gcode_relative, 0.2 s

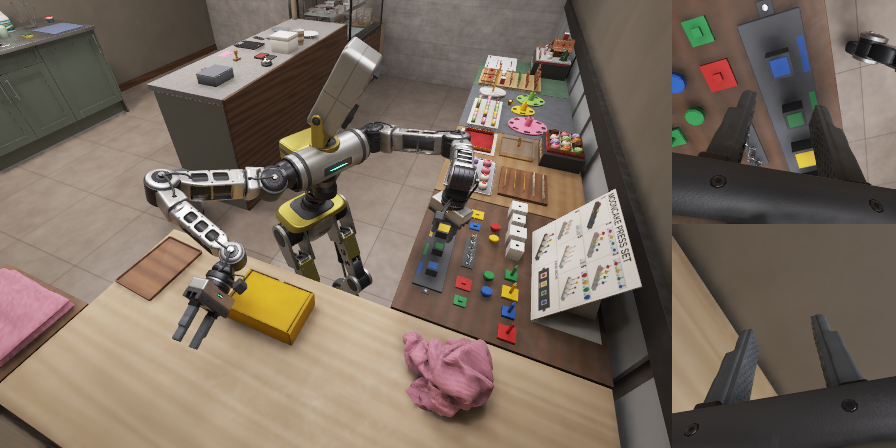R 342 -625 1103, 50 -83 -24, -10 -33 94, 44. L 477 99 1062, -3 0 -100, -100 4 3, 44. Base. Camera 816 -606 1780, -55 47 -69, 64 77 0

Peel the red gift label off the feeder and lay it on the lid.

T1 G91 G1 X0.9 Y0.5 Z-0.3
M100 (base) 24.3 0.9 4.3
